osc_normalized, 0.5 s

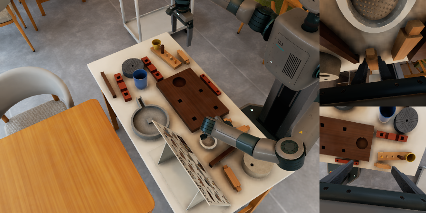R 428 -443 277, 0 0 -100, 0 -100 0, 128. L 432 82 26, -69 8 -72, -12 -99 0, 31. Base. Camera 1102 530 1258, -28 -52 -81, -86 51 -4

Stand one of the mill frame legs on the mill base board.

[0.000, 0.000, 0.000, 0.000, 0.000, 0.000, -1.00, 0.148, -0.198, 0.458, -0.032, -0.646, 0.035, 0.99, 0.000, 0.000, 0.000]
